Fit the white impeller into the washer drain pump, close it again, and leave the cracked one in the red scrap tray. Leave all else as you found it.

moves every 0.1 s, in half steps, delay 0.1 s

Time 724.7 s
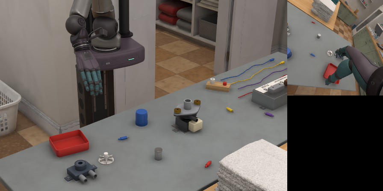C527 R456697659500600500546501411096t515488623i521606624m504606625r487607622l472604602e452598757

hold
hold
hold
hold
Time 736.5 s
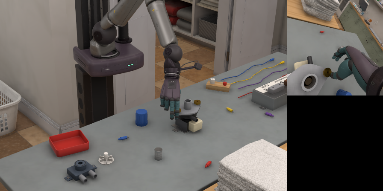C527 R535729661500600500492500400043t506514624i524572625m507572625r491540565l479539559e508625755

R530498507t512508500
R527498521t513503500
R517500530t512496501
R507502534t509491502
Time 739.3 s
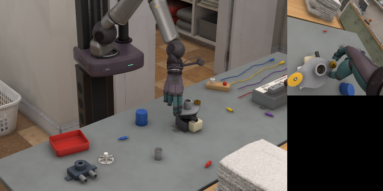C527 R538728671500600500492500400045t516512625i524572625m507572625r491540565l479539559e509622763

hold
hold
R496500488t500502500
R493500474
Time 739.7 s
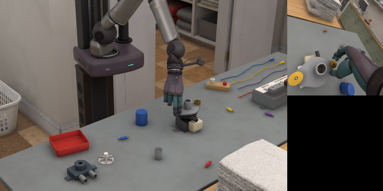C527 R538728671500600500492500400037t515520625i524572625m507572625r491540565l479539559e509622763

R485500472
R477500479
R475498481
R477498477t499509499
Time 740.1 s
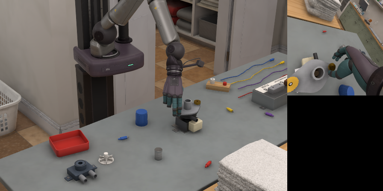C527 R537729667500600500492500400043t516514625i524572625m507572625r491540565l479539559e509623760

R489498470t499512498
R499498468t502514498
R511498474t504513498
R522496483t506510499
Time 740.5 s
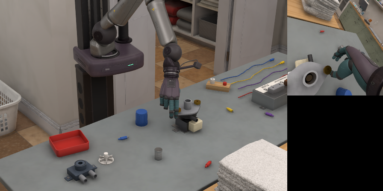C527 R534729662500600500492500400036t510521624i524572625m507572625r491540565l479539559e508624755

R526498495t506505500e506508494
R526498505t506501501e508506500
R520498515t504497501
R517498524t503494501
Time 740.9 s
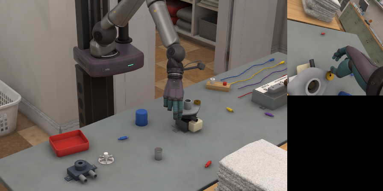C527 R538728661500600500492500400026t515531623i524572625m507572625r491540565l479539559e508625755

R507500528t501491501
R497500530t500488502
R483500528t498485503
R473502523t494483503
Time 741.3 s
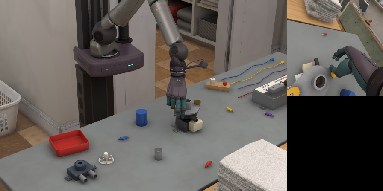C527 R541728665501600500492500400026t523531622i524572625m507572625r491540565l479539559e509624758

R466502513t491484502
R464502501t488489501
R468498487t488497499
R475498477t492503499
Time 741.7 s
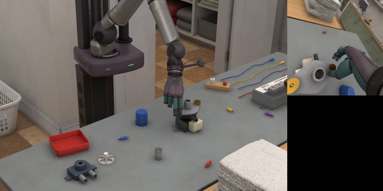C527 R537728667500600500491500400045t518512625i524572625m507572625r491540565l479539559e508623759

R489498472t496506499
R499498474t499507500
R509498480t502508500
R518498484t505508500
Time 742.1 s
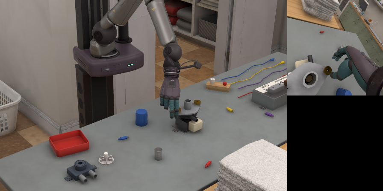C527 R534728662500600500492500400042t507515624i524572625m507572625r491540565l479539559e507623755

R524498493t507507500
R528498503t510506500
R526498515t511503501
R521500525t511498501
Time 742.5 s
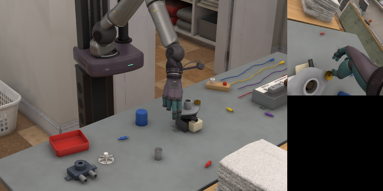C527 R537728660500600500492500400031t508526623i524572625m507572625r491540565l479539559e508625755

R511500532t509493502
R499502534t506489502
R487502532t502486503
R477502531t497484503
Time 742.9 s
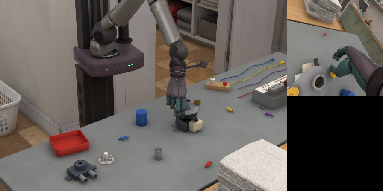C527 R540728665501600500492500400026t524531623i524572625m507572625r491540565l479539559e509624759

R479502533t493484502
R485500532t491489501
R493498524t491495500
Rt496504499
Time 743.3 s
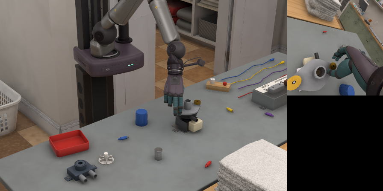C527 R538728670500600500492500400043t518514625i524572625m507572625r491540565l479539559e509622762

Rt498507499
hold
hold
Rt500502500
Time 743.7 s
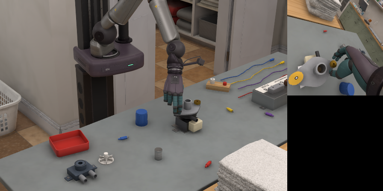C527 R538728671500600500492500400037t515520624i524572625m507572625r491540565l479539559e509622763

R498498500500510500500t500503500i500499500m500499500
R498498500500524500500t501512498i499495499m500495499r499501499l500500499
R498498500500554500500t501505499i500498500m500498500r499500500l500499500
R498500502500588500500t501514497i499493499m499493498r500500498l500500499
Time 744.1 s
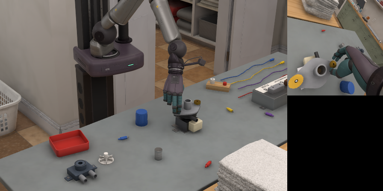C527 R538728671500600500479500402027t515526624i523569625m507569625r490540565l479539559e512624764

R498498500500614500500t500497501i500501501m500501501r500500501l500500501e574572500
R500498500500628500500
R498498498500632500500t502495501
R496500500500634500500t501498500
